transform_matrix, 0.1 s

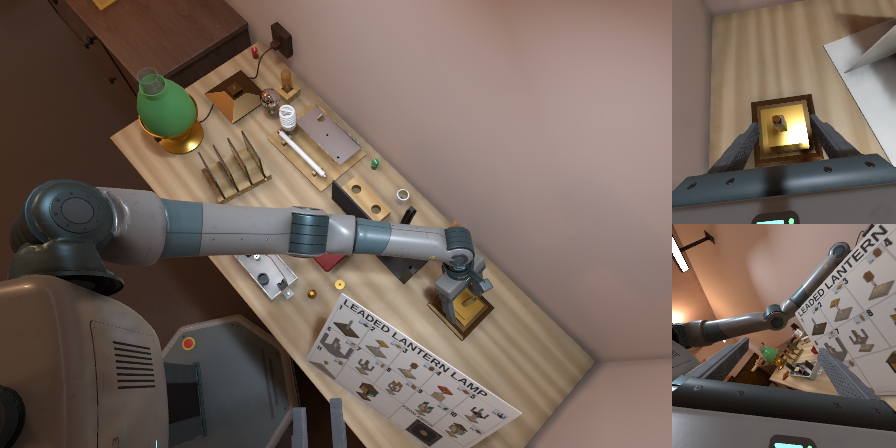R 365 -84 1033, 13 99 4, 51 -3 -86, 128. L 789 69 819, 23 -41 -88, -87 -50 0, 94. Base. Camera 382 -32 1927, 10 33 -94, 98 -22 3
right matrix: 0.850 0.510 0.133 0.365 -0.137 -0.029 0.990 -0.084 0.509 -0.860 0.045 1.033; gripper: 0.128
left matrix: 0.439 -0.867 0.234 0.789 -0.765 -0.498 -0.408 0.069 0.471 0.000 -0.882 0.819; gripper: 0.094
base: 0.000 0.000 0.000

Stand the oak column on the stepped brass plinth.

right matrix: 0.850 0.511 0.133 0.366 -0.136 -0.030 0.990 -0.084 0.510 -0.859 0.044 1.033
left matrix: 0.446 -0.863 0.237 0.785 -0.761 -0.505 -0.406 0.077 0.470 0.001 -0.883 0.836
